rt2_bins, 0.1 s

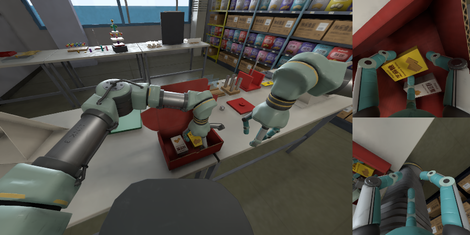R 382 -292 155, -1 0 -100, -89 -46 1, 44, tips 0 -30 146, 26 15 147, -25 15 147. L 459 -104 28, 6 -3 -100, -93 -37 -4, 73, tips 0 44 146, 39 -22 147, -38 -23 146. Base. Head 0 42. Camera 109 -2 507, 73 0 -68, 0 -100 0

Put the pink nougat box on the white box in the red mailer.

0 128 128 128 128 128 128 176 128 128 128 128 128 128 128 128 128 128 128 141 128 128 128 122 128 128 128 128 128 128 128 128 128 128 128 128 128 128
